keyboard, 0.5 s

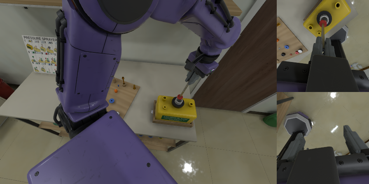R 652 281 -249, 0 100 0, 67 0 -74, 94. L 229 382 321, -1 100 1, 46 2 -89, 9. Base. Head 48 56. Camera 746, 0 83 56, 100 0 0

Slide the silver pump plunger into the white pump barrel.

L> d1 f5 s1 x9
